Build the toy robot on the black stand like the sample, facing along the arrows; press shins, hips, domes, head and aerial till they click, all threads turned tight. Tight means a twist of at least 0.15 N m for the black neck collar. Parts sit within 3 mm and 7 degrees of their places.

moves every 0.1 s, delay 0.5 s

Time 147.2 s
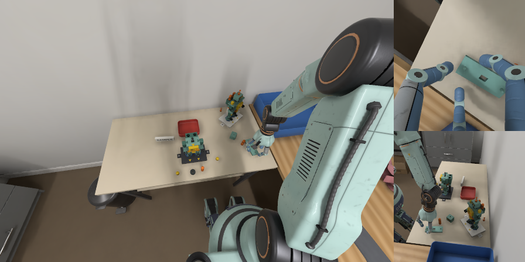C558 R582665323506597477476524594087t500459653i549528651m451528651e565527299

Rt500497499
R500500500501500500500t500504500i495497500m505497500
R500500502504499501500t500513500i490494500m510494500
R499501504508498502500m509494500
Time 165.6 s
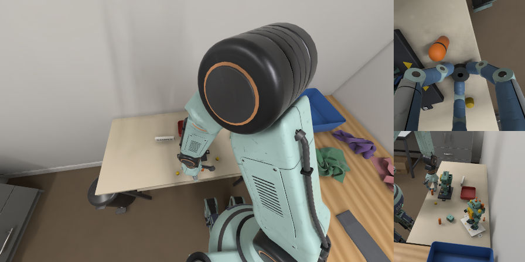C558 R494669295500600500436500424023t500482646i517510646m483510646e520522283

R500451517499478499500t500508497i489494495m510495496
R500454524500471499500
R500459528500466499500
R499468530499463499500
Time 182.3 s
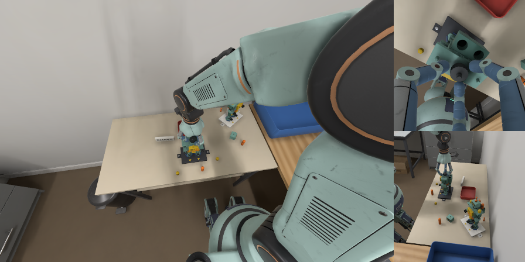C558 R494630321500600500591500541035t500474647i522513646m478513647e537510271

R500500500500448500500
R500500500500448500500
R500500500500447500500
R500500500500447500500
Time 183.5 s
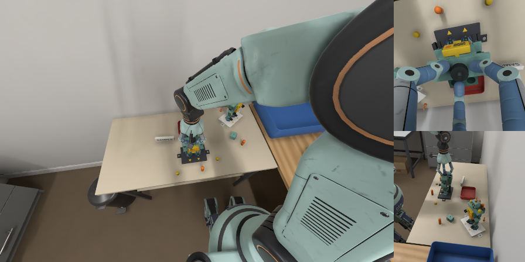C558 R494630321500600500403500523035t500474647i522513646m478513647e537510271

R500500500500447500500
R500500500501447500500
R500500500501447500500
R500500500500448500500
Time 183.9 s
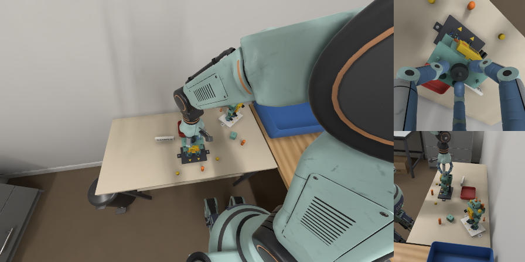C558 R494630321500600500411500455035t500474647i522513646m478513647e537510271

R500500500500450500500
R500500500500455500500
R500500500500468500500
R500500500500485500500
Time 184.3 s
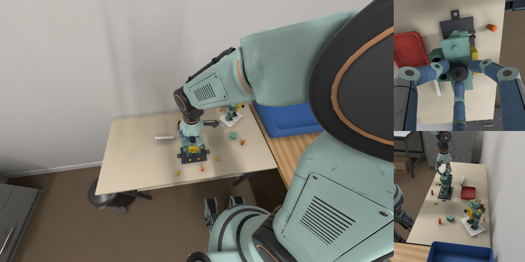C558 R494630321500600500470500405035t500474647i522513646m478513647e538510271

hold
hold
Rt500505500i495497500m504498500
Ri492495500
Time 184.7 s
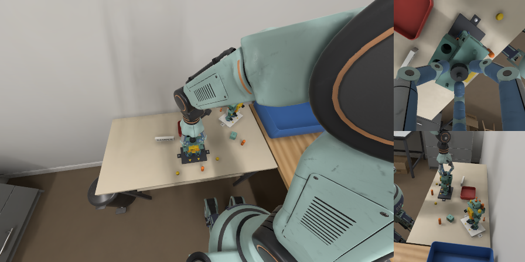C558 R494630321500600500539500408035t500474647i522513646m478513647e537510271

Rt500505500i496498500m505498500
Rt500505500i496498500m505497500
Rt500501500i500500499m504497500
Rt500503498i495497498m503498498
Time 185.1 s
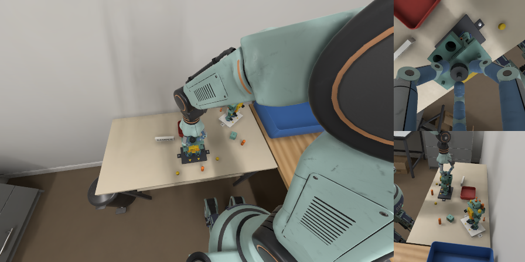C558 R494630321500600500545500411034t500475647i521512646m478512647e537510271

Rt500508496i489494495m509495495
Rt500512494i484491492m513492492
R500500500500503500500
R500501500500517500500
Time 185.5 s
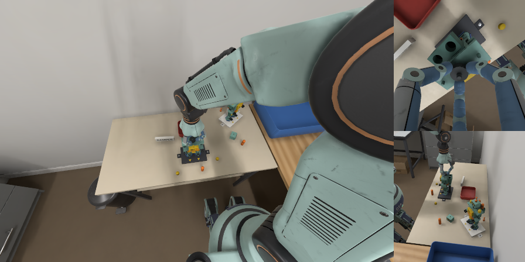C558 R494630321500600500545500411024t500480647i517510647m483510647e537510271

R500501500500532500500m513493493
R500501500500544500500
R499501500500550500500t500512495i484492491m515491492
R499501500500551500500t500513494i482491490m516490491
R500501500500553500500t500515493i480490488m518489489
R500501500500553500500
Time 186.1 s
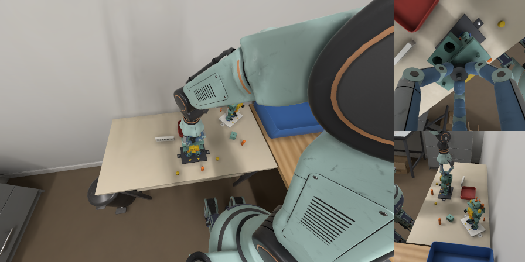C558 R494630322500600500528500404022t500481646i516509646m484510646e537510271

R500501500500553500500i480490489
R500501500500553500500
R500501500500552500500
R500501500499553500500
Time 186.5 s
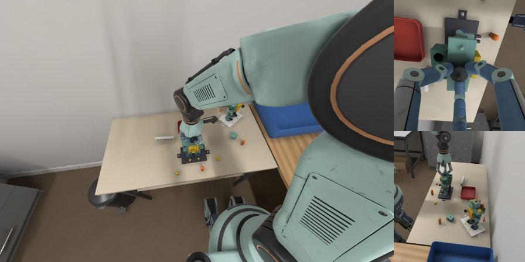C558 R494630321500600500447500415021t500481646i516508646m484510646e537510271

R500501500499553501500
R500501500500553500500
R500501500500553500500
R500501500500552500500
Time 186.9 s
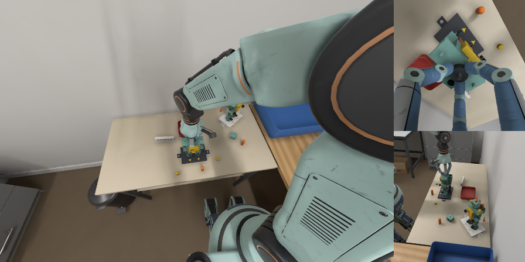C558 R494630321500600501405500469021t500482646i516508646m484510646e537510271

R500501500500552500500
R500501500500552500500i479491488m518488489
R500501500500553500500
R500501500500554500500
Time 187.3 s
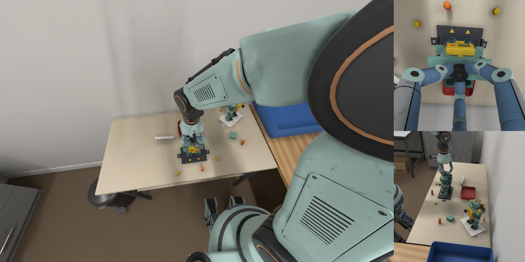C558 R494630321500600500417500556021t500482646i516508646m484510646e537510271

R500501500500553500500
R501501500500553501500
R501501500500552501500
R500501500500553500500
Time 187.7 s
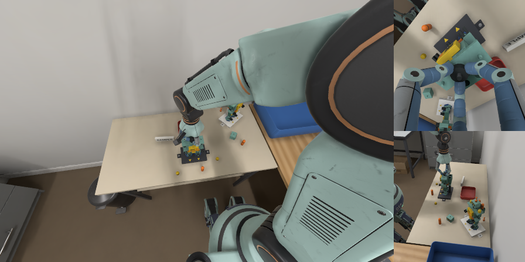C558 R494630321500600500481500598021t500482646i516509646m484510646e537510271

R500501500500553500500
R500501499500553500500
R500501499500553500500
R500501500500553500500
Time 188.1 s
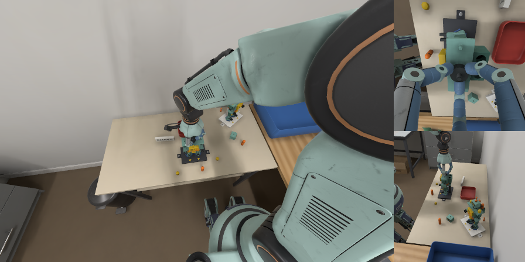C558 R494630322500600500549500587021t500482646i516509646m484510646e537510271

R500501499500552500500
R500501499500547500500
R500501499500540500500
R500501499500523500500
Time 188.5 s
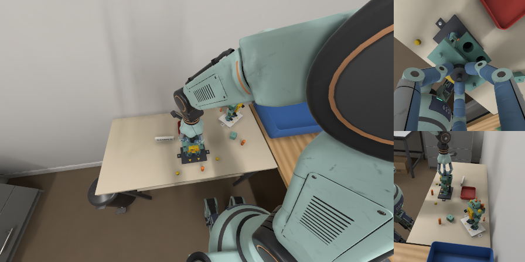C558 R494630322500600500597500526021t500482646i516509646m484510646e537510271

R500501499500508500500
hold
hold
Rt500511495i484494492m514491492
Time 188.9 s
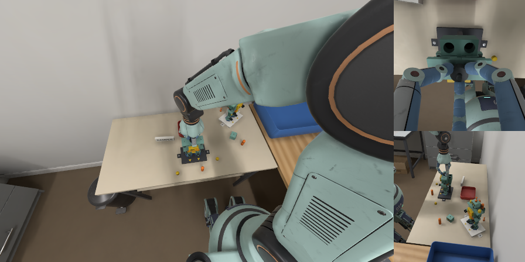C558 R494630322500600500589500454021t500482646i516509646m484510646e537510271

Rt500504499i494498498m505497498
Rt500499500i501500500m499500500
Rt500497500i503501500m497502500
Rt500495500i504502500m496502500
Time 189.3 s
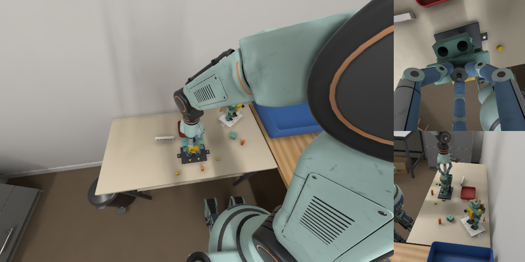C558 R494630321500600501581500442023t500480646i517509646m483510646e537510271

hold
Rt500498500
Ri502502500m499501500
R500500501500497500500
R500500501500483500500i501501500
R500499500500468500500t500499500m499500500
R500499500500457500500
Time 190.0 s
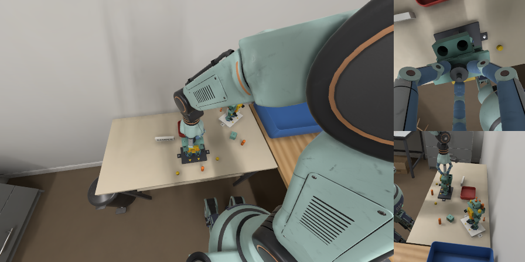C558 R494631321500600500581500442031t500476646i520511646m480512646e537510271

R500499500500450500500i501501500
R500499500500448500500t500499500m499501500
R500499500500447500500
R500500500500448500500
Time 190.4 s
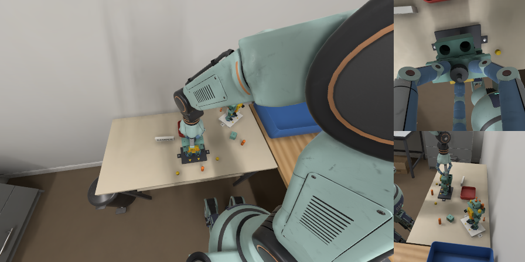C558 R494631321500600500593500464033t500476646i522512646m479512646e537510271

R500500500500448500500
R500500500500447500500
R500500500500447500500
R500500500500447500500
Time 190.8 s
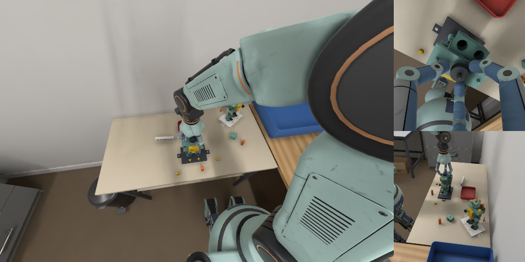C558 R494630321500600500588500548035t500474646i522513646m478513646e537510271

R500500500500448500500
R500500500500448499500
R500500500500448499500
R500501500500448500500
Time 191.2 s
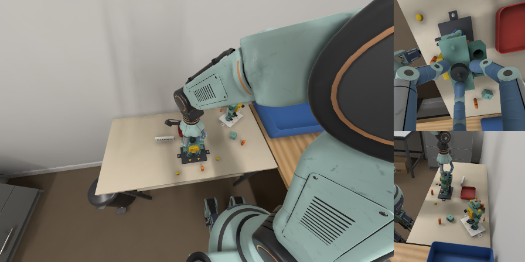C558 R494630321500600500526500597036t500474646i522513646m478513646e537510271

R500501500500448500500
R500500500500447500500
R500500500500448500500
R500500500500448500500
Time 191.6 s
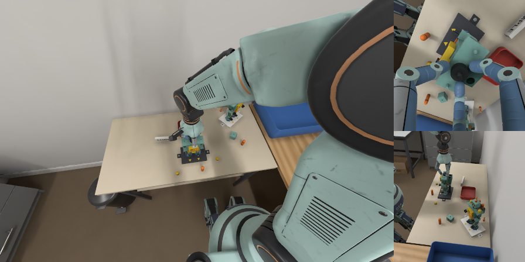C558 R494630321500600500450500586036t500474646i522513646m478513646e537510271

R500500500500448500500
R500500500500448500500
R500500500500448500500
R500500500500447500500
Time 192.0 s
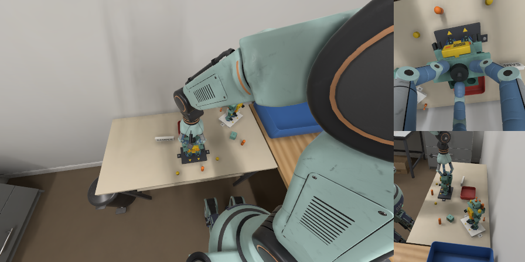C558 R494630321500600500403500524036t500474646i522513646m478513646e537510271

R500500500501446500500
R500500500501447500500
R500500500500448499500
R500500500500447499500
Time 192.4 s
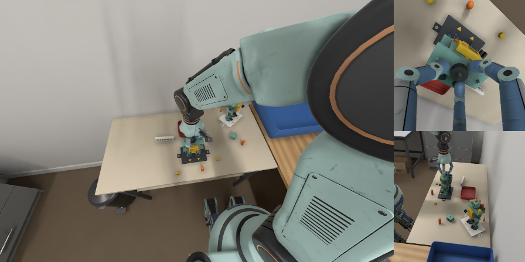C558 R494630321500600500410500457036t500474646i522513646m478513646e537510271

R500500500500448500500
R500500500500453500500
R500500500500461500500
R500500500500477500500
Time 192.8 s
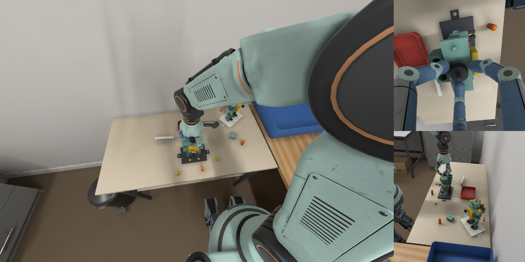C558 R494630322500600500478500402036t500474646i522513646m478513646e537510271

hold
hold
hold
Rt500510500i491495500m508495500
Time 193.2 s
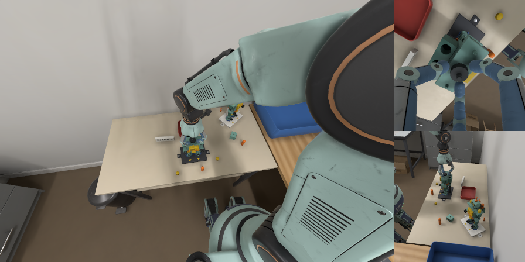C558 R494630321500600500537500407036t500474646i522513646m478513646e537510271

Rt500503499i496498499m504497499
Rt500503500i498499500m502498500
Rt500499500i496498500
Rt500499501i497499501m499501501
Ri497498500
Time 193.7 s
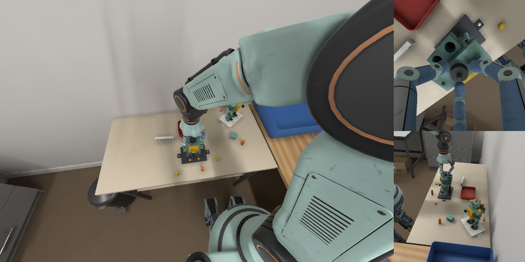C558 R494630321500600500543500410035t500475646i522513646m478513646e537510271

Rt500504499i496498498m504498499
Rt500509497i491495495m510494495
Rt500511495i488493493m513492493
Ri487492492m513492493
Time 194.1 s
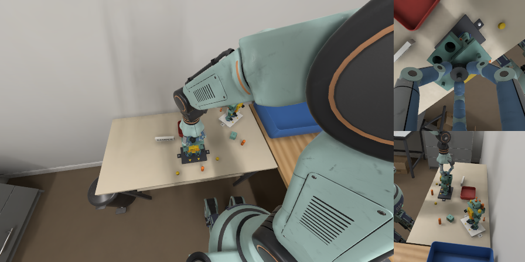C558 R494630321500600500543500410026t500478646i517510646m481511646e537510271

R499500500500509500500i487492493m512493494
R500501500500524500500
R500501500500538500500i487493493
R500501500500547500500t500511495i485492492m514492493
R500501500500552500500t500512494i483491490m515491491
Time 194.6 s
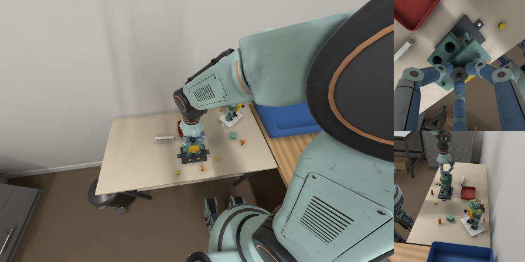C558 R494630321500600500541500409022t500481646i516509646m483510645e537510271

R500501500500553500500t500514494i481490489m517490491
R500501500500552500500
R500500500500553500500m517491491
R500500500500553500500
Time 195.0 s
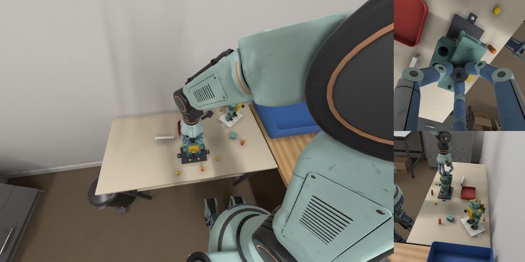C558 R494631321500600500483500401022t500481646i516509646m484510645e537510271

R500501500500553500500
R500501500500553500500
R500501500500552500500
R500501500500553501500
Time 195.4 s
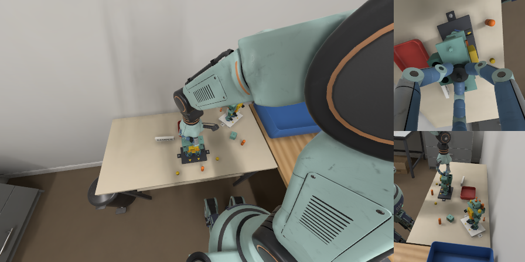C558 R494631321500600500424500435021t500481646i515509645m483510645e537510271

R500500500500553501500
R500500500500553500500
R500501500500552500500
R500501500500553500500
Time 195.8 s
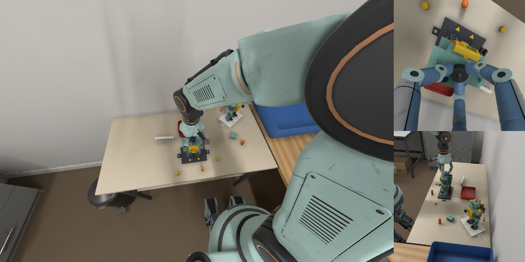C558 R494631321500600500402500519021t500481646i515509645m484510645e537510271

R500501500500554500500
R500501500500553500500m518492491
R500501500500552500500
R501501500500552500500
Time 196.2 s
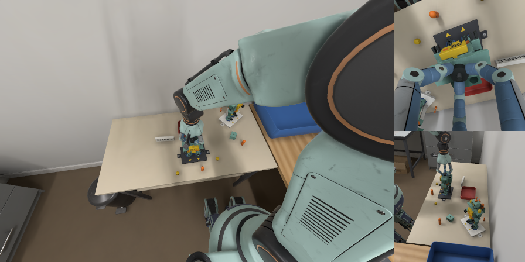C558 R494631321500600500445500583021t500481646i515509645m484510645e537510271

R500501500500552501500
R500501500500553501500
R500501500500553500500
R500501500500553500500
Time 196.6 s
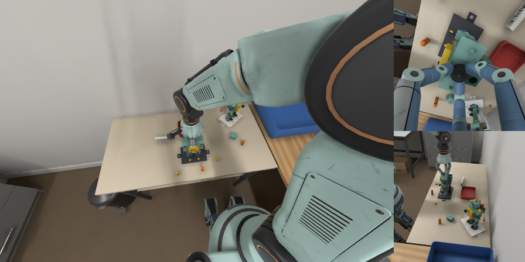C558 R494631321501600500512500599021t500481646i516509646m484510645e537510271

R500501500500553500500
R500501500500553500500
R500501500500553500500
R500501500500549500500
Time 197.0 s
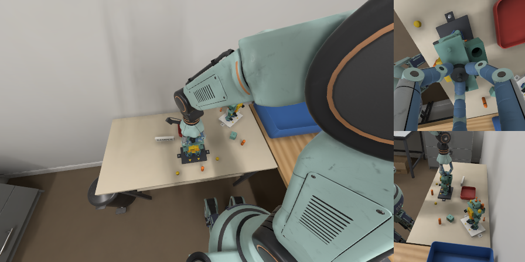C558 R494631321500600500579500562021t500481646i516509646m484510645e537510271

R500501500500544500500
R500501500500532500500
R500501500500514500500
hold
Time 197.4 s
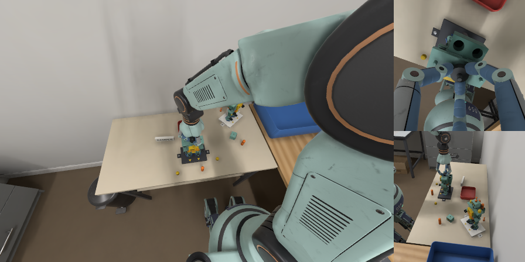C558 R494631321500600500597500477021t500481646i516509646m484510645e537510271

hold
Rt500510495i485493492m513493493
Rt500503499i495497498m505498498
Rt500499500i501500500m499501500
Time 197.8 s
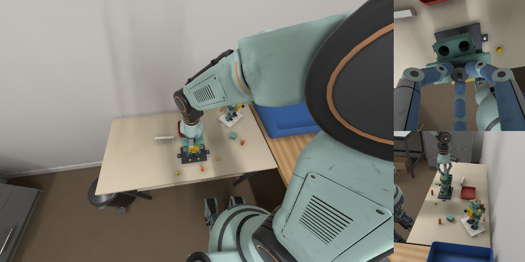C558 R494631322500600500582500443021t500481646i516509646m484510645e537510271

Rt500497500i503501500m497502500
Rt500496500i503502500m497502500
hold
Rm498501500
Rt500498500i502501500
R500500500500497500500t500498500i502502500m498501500
R500500500500484500500i502502501
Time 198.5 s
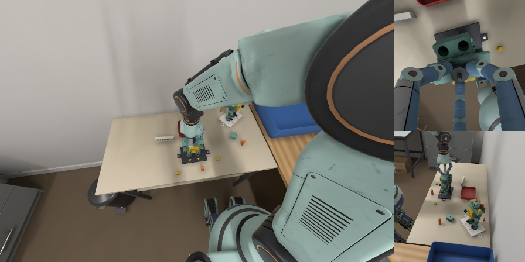C558 R494631322500600500582500443028t500478646i519510645m481512645e537510271

R500499500500468500500i502501501
R500499500500456500500
R500499500500451500500
R500499500500449500500t500499501i501501500m499500501
R500499500500449500500
R500500500500448500500t500499501m499500501
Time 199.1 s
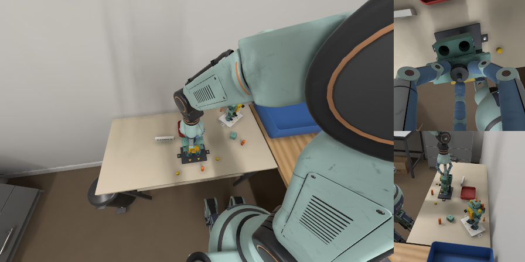C558 R494631321500600500594500465033t500476646i520512646m479513645e537510271

R500500500500449500500
R500500500500449500500
R500500500500449500500
R500500500500448500500
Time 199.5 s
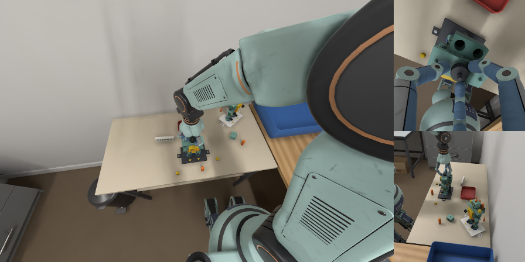C558 R494630321500600500595500530034t500475646i522512646m479513646e537510271

R500500500500448500500
R500500500500449500500
R500500500500448500500
R500500500500448499500
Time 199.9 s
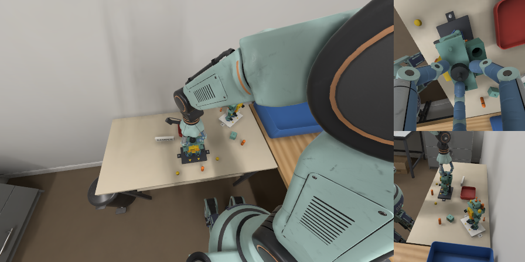C558 R494630321500600500547500588036t500474647i522513646m478513646e537510271

R500500500500448499500
R500500500500448500500
R500500500500448500500
R500500500500448500500
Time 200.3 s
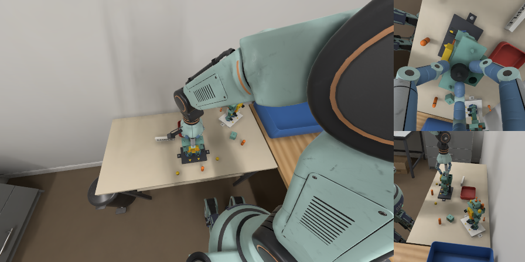C558 R494630321500600500461500592036t500474647i522513646m478513646e537510271

R500500500500448500500
R500500500500448500500
R500500500500449500500
R500500500500448500500
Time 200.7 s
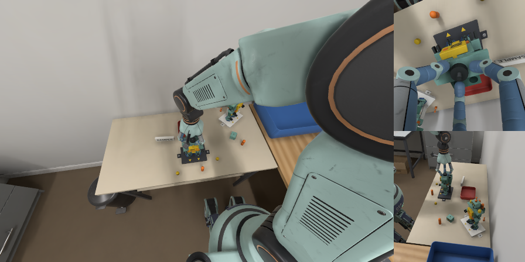C558 R494630321500600500412500547036t500474647i522513646m478513646e537510271

R500500500500449500500
R500500500500448500500
R500500500501448500500
R500500500501448500500
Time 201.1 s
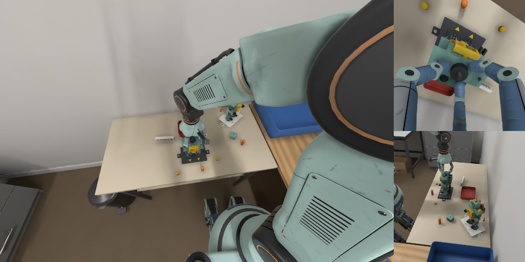C558 R494630321500600500405500470036t500474647i522513646m478513646e537510271

R500500500500450500500
R500500500500454500500
R500500500500461500500
R500500500500477500500
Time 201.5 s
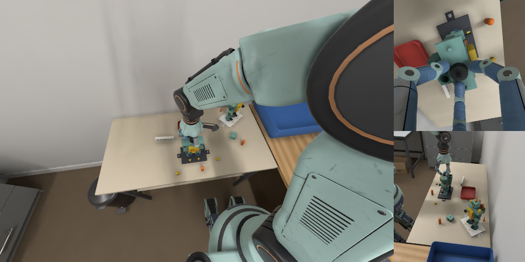C558 R494630321500600500453500411036t500474647i522513646m478513646e537510271

hold
hold
hold
Rt500505500i492495500m508495500
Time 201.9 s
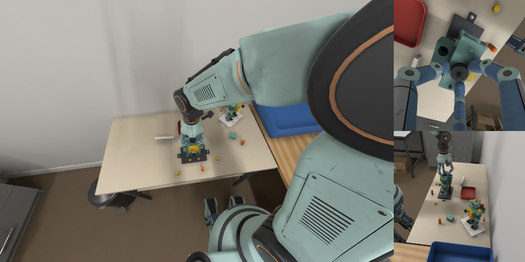C558 R494630321500600500524500403036t500474647i522513646m478513646e537510271

hold
Rt500505500i496498500m504497500
Rt500505500i501500500
Rt500503499i496498498m504497498
Rt500508496i487493494m513493494
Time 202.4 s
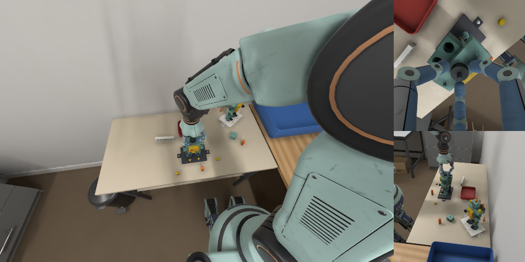C558 R494630321500600500536500407033t500475647i521512646m479513647e537510271

Rt500510494i483490491m517490491
Rt500510495i485491492
R500500500500508500500m515491492
R500501500500523500500
